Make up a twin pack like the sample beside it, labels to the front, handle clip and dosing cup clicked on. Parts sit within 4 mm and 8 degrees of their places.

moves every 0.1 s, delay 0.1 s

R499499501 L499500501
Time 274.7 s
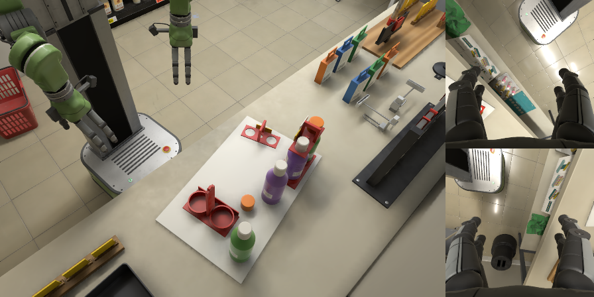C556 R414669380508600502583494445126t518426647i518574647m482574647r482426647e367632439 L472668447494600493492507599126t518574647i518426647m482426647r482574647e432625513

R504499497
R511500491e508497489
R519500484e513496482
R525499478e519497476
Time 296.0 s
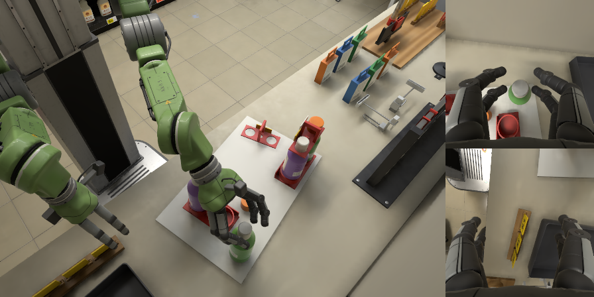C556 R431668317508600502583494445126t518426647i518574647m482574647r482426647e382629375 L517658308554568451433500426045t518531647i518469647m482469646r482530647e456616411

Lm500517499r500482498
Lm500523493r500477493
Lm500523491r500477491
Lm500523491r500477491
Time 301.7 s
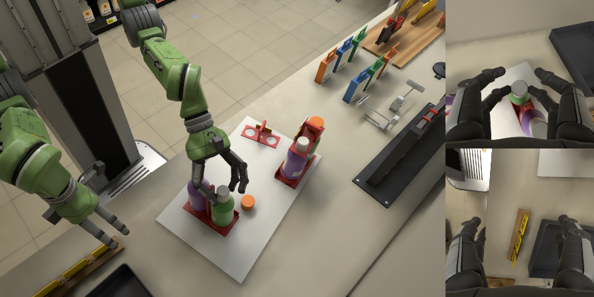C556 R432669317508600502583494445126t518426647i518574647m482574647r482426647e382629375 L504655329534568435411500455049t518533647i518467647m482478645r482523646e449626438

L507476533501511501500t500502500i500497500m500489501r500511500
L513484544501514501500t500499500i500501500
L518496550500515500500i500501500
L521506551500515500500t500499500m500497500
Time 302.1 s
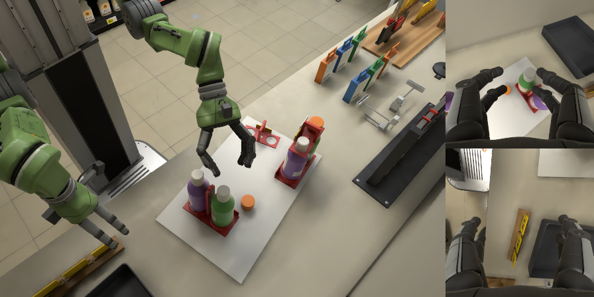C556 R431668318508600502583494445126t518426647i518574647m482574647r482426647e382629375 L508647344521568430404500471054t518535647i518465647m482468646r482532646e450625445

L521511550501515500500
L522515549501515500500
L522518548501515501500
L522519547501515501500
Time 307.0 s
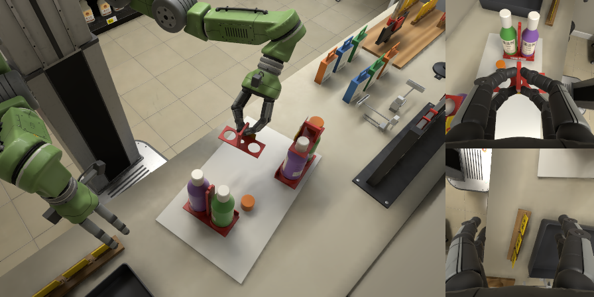C556 R432668318508600502583494445126t518426647i518574647m482574647r482426647e382630375 L517654372465573442414500552000t519506646i518490646m482491645r482507645e471618446

L478473463500503500500
L478476462500503500500
L477477461499503500500
L477483461499502500500
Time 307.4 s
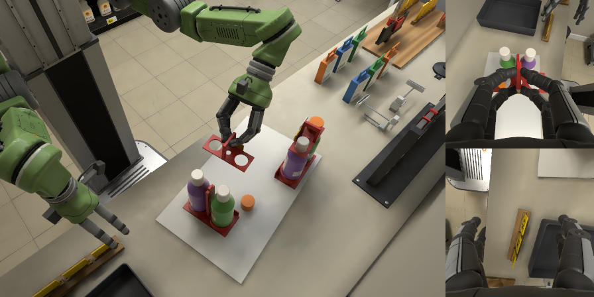C556 R432668318508600502583494445126t518426647i518574647m482574647r482426647e382630375 L507643355462573443417500555000t519506646i518490646m482491645r482507645e471613438

L478491462499502500500
L482500469499502500500
L488506480
L494507490500501500500
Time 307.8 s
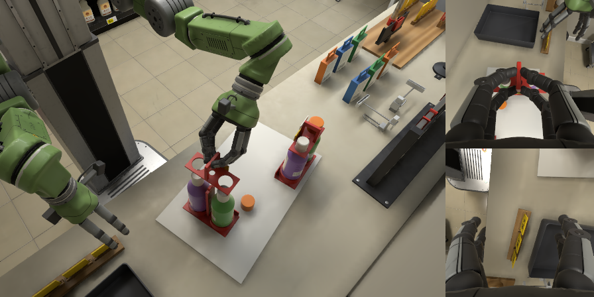C556 R432669317508600502583494445126t518426647i518574647m482574647r482426647e382630375 L498641339460573444419500558000t519506646i518490646m482491645r482507645e471610430

L497504497
hold
hold
hold
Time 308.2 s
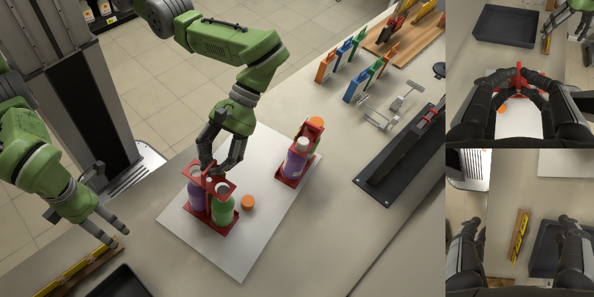C556 R432668318508600502583494445126t518426647i518574647m482574647r482426647e382630375 L497642338460573445419500559000t519506646i518490646m482491645r482507645e470611428

L500503502497499499500
L500507503496498498500
L499509503497498498500
L499509502
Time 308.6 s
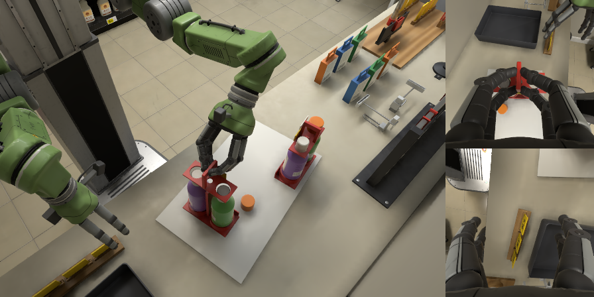C556 R432669317508600502583494445126t518426647i518574647m482574647r482426647e382630375 L497645338462572441418503557000t519506646i518490646m482491645r482507645e469613430

L499511502
L500512501
L500512501
L499510501
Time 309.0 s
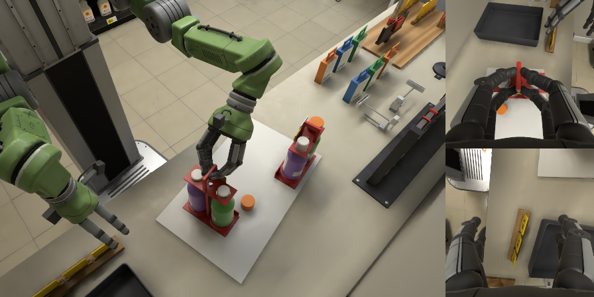C556 R432668318508600502583494445126t518426647i518574647m482574647r482426647e382630375 L497650338463572441418504557000t519506646i518490646m482491645r482507645e468616431

L499508501
L499505501
L499503501
Lt500462470i500553449
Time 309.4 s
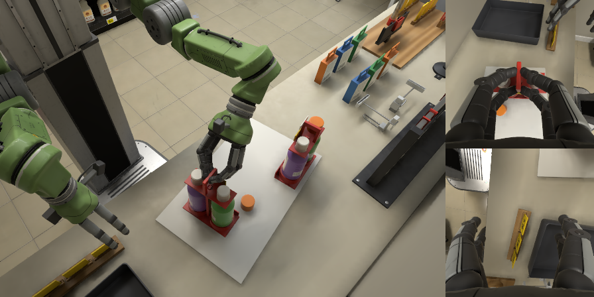C556 R432668318508600502583494445126t518426647i518574647m482574647r482426647e382630375 L497653338463572441418504557000t519506646i518490646m482491645r482507645e468617431

hold
hold
L500503501
L499506501
L499510502
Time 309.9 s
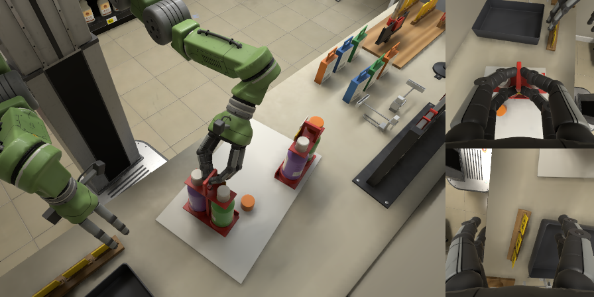C556 R431668318508600502583494445126t518426647i518574647m482574647r482426647e382630375 L497654338463571441418504557000t519506646i518490646m482491645r482507645e468618431

L499514501
L500517501
L499519501t499462469i500553450m500550454
L499518501
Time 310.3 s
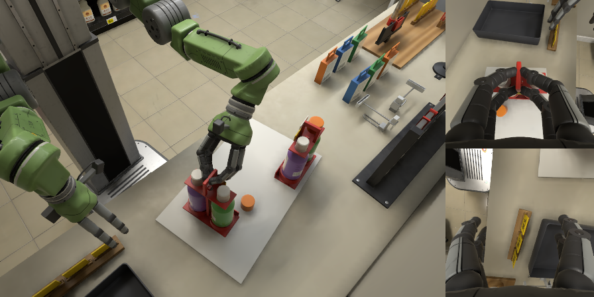C556 R431668318508600502583494445126t518426647i518574647m482574647r482426647e382630375 L497654338463571439418506557000t519506645i518490646m482491645r482507644e468618431

L500517501
L500512501
L500506502
L500501501
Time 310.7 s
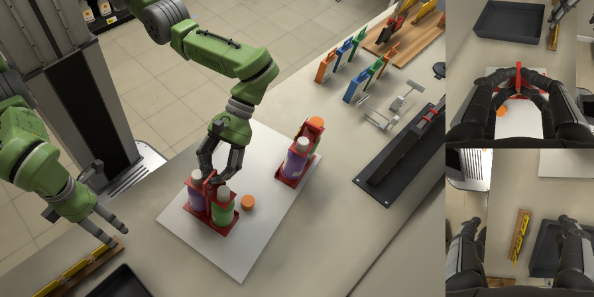C556 R431668318508600502583494445126t518426647i518574647m482574647r482426647e382630375 L497654338463571440418506557000t519506645i518489646m482491645r482507644e468618431

L499496501
L499495502
hold
hold
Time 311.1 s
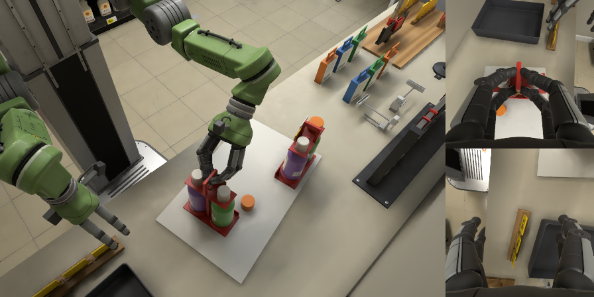C556 R432669317508600502583494445126t518426647i518574647m482574647r482426647e382630375 L497654338463572441418504557000t518506645i518490646m482490645r482507644e468618431

hold
L499497501t500478487i500533480m500531481r500471482
L500498501t500501500i500501500m500501500r500499500e502502498
Li500499500m500499500r500501500e502502498
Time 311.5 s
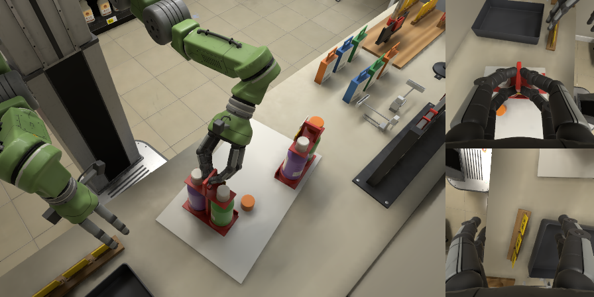C556 R432668318508600502583494445126t518426647i518574647m482574647r482426647e382630375 L497653338463572441418504557001t518507646i518489647m482490646r482507645e468618431

L500497502t500501500i500499500m500499500
L502492506t500500499i500499499m500499499r500500499
L505490512t500501499i500498499m500499499r500501499
L513495522500499500500t500509500i500492500m500492500r500509500
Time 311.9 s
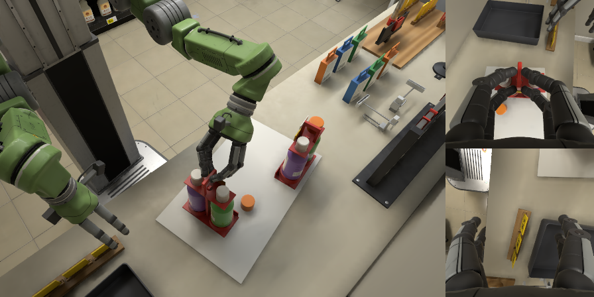C556 R432668317508600502583494445126t518426647i518574647m482574647r482426647e382630375 L498651339463572441418504557005t518509646i518488646m482488646r482510645e468618431

L522504529499497501500t500516501i500487500m500486501r500516501
L528518524498493502500t500519501i500483500m500481501r500520502
L530531516498490503500t500517500i500484500m500483500r500518501
L528539505498489504500t500511500m500489500
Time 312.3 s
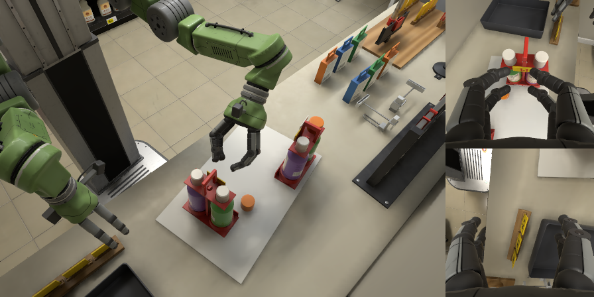C556 R432668318508600502583494445126t518426647i518574647m482574647r482426647e382630375 L508656349466570437414504550037t518526647i518474646m482473646r482526646e470619437

L525542495497488503500i500494500
L521542490497488502500
L517538489497489501500
L511529491498492501500
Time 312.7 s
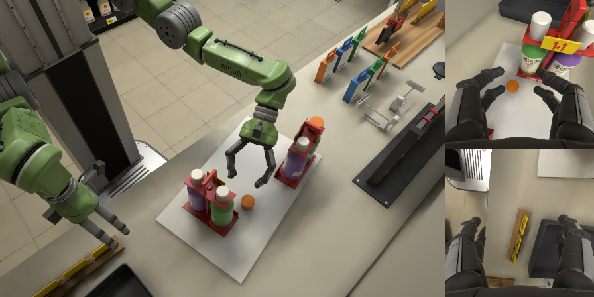C556 R432668317508600502583494445126t518426647i518574647m482574647r482426647e382630375 L519673346473565429406500535053t518534646i518466646m482465646r482534646e474625437

L506520494499495500500
L502510497
L500503500500499500500
L499499501500499500500
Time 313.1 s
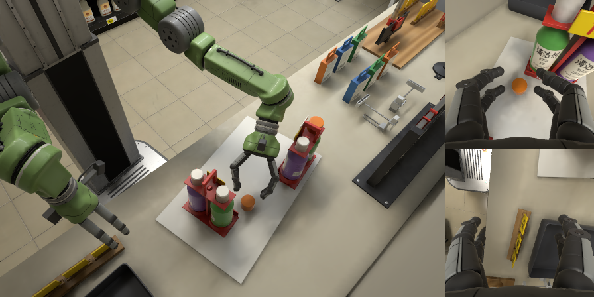C556 R432668318508600502583494445126t518426647i518574647m482574647r482426647e382630375 L522681344477564427405500530053t518534646i518465646m482465646r482535646e475627435

hold
hold
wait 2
L499500500
hold
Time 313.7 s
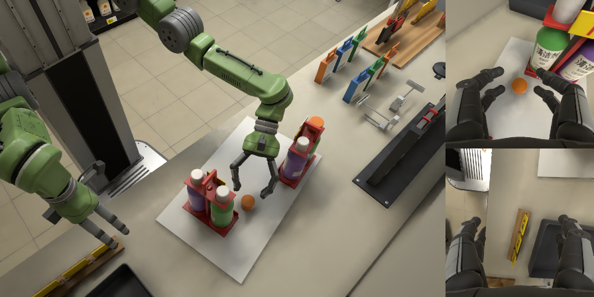C556 R432668318508600502583494445126t518426647i518574647m482574647r482426647e382630375 L522681344478564427404500529053t518534646i518465646m482465646r482535646e475627436

L499499500
hold
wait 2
L498506499
L497512496
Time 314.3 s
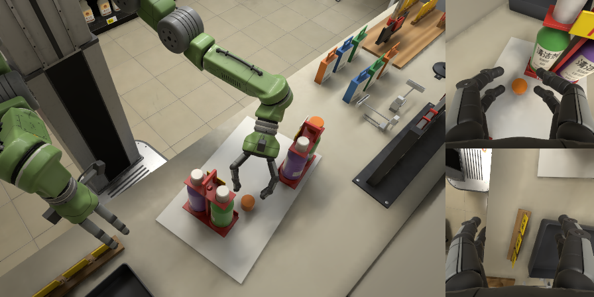C556 R432668318508600502583494445126t518426647i518574647m482574647r482426647e382630375 L522681343478564427404500529053t518534646i518465646m482465646r482535646e475627435

L497516494
L497517493
L497517494
L498512496
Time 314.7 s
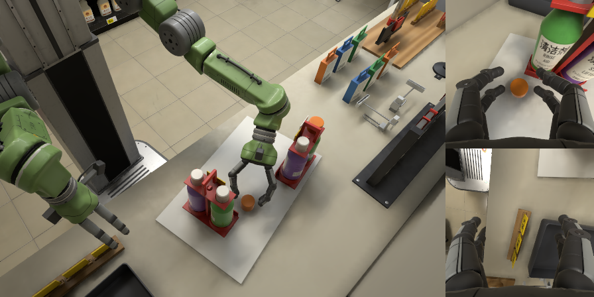C556 R432668318508600502583494445126t518426647i518574647m482574647r482426647e382630375 L521688341478564427404500529053t518534646i518465646m482465646r482535646e476628433

L498506499
hold
hold
hold
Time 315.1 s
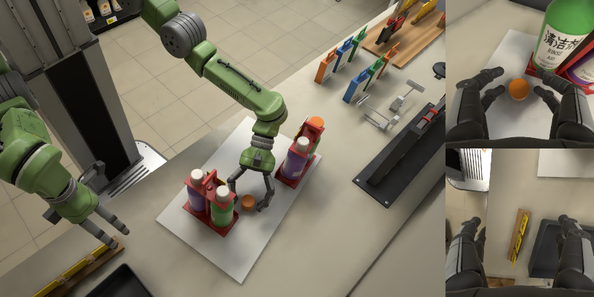C556 R432668318508600502583494445126t518426647i518574647m482574647r482426647e382630375 L521692339478564427404500529053t518534646i518465646m482465646r482535646e477628432

L500499500m500509500r500492500
Lm500514502r500486502
Lm500524494r500476494
Lm500523492r500477492
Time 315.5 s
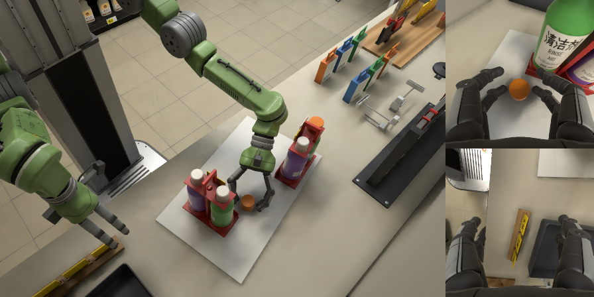C556 R432668318508600502583494445126t518426647i518574647m482574647r482426647e382630375 L521691339478564426404500529053t518534646i518465646m482471647r482529647e477628432

Lm500523492r500477492
Lm500523491r500477491
hold
hold
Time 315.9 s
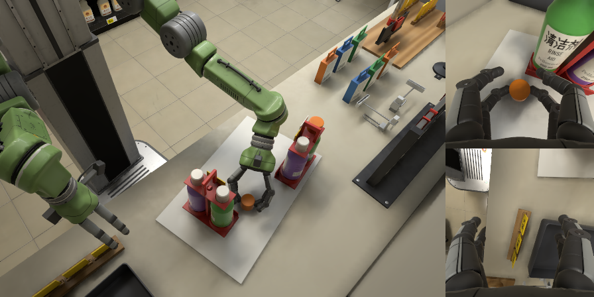C556 R432668318508600502583494445126t518426647i518574647m482574647r482426647e382630375 L521691339478564427404500529053t518534646i518465646m482476646r482524646e477628432

hold
L501490503500497500500
L503480504500494500500
L504473505500490500500
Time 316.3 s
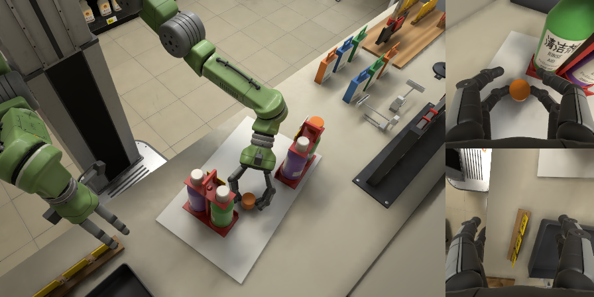C556 R432669317508600502583494445126t518426647i518574647m482574647r482426647e382630375 L522689340480564426403500526053t518534646i518465646m482477646r482524646e476629433

L504468506500486500500
L504465506500483500500
L504464505499482500500
L504464503499482500500
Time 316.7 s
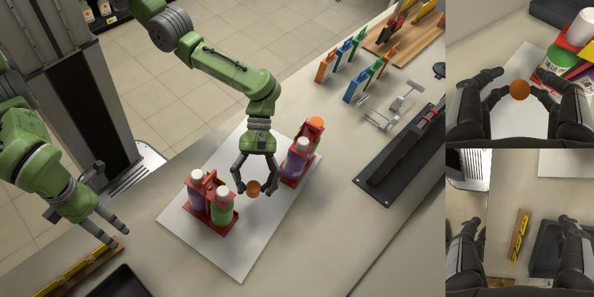C556 R432668318508600502583494445126t518426647i518574647m482574647r482426647e382630375 L524675342497564423400500504053t518534646i518465646m482477646r482524646e468629439

L504464501500483500500
L502464499500483500500
L499465497500482500500
L494465494500482500500e487494498
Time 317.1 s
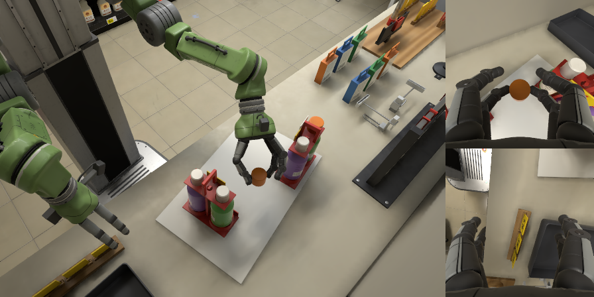C556 R432669318508600502583494445126t518426647i518574647m482574647r482426647e382630375 L526659342517564425403500477053t518534646i518465646m482477646r482524646e460627442

L488467491500483500500e488494496
L483471488500482500500e488494493
L479474485500482500500
L474480484500482500500
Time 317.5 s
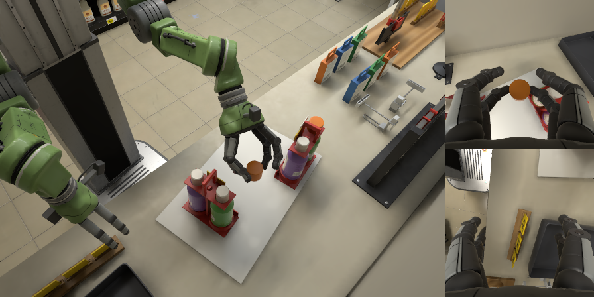C556 R432668318508600502583494445126t518426647i518574647m482574647r482426647e382630375 L521646338537564433412500452053t518534646i518465646m482477646r482524646e455624441

L471486484500482500500
L471496486500483500500
L473503488500485500500
L479508491500488500500
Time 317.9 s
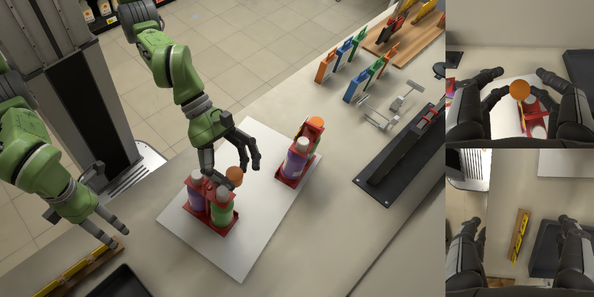C556 R432669317508600502583494445126t518426647i518574647m482574647r482426647e382630375 L509642331553564444427500431053t518534646i518465646m482477646r482524646e449622436

L486508495499492500500
L494505499499496500500
hold
hold
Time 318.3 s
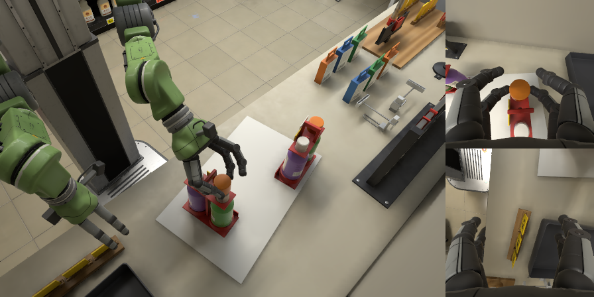C556 R431669317508600502583494445126t518426647i518574647m482574647r482426647e382630375 L505645329558564450435500424053t518534646i518465646m482477646r482524646e446622433

hold
L499499501
L499500501
L500504500500500501500
L501508500
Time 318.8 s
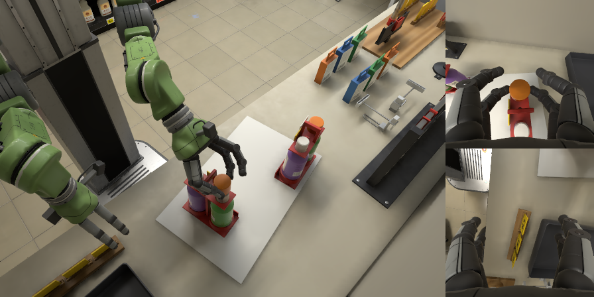C556 R432669317508600502583494445126t518426647i518574647m482574647r482426647e382630375 L505645329558564450435500424053t518534646i518465646m482477646r482524646e446622433

L501509501
L500508502
L499509502
L499511501
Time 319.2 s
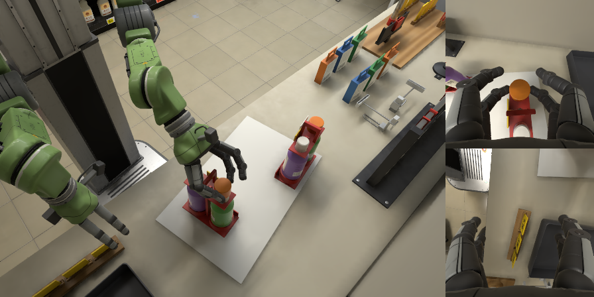C556 R432669317508600502583494445126t518426647i518574647m482574647r482426647e382630375 L505649329558565450435499424053t518534646i518465646m482477646r482524646e446623433

L500511501
L500509501
L500506501
L499503501
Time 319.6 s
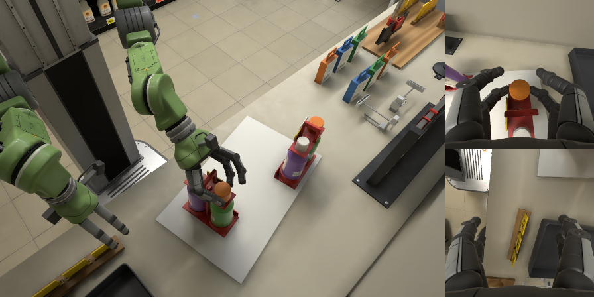C556 R432668317508600502583494445126t518426647i518574647m482574647r482426647e382630375 L505653329558564450435499424053t518534646i518465646m482477646r482524646e446625433

hold
hold
L500500501
L500500501
hold
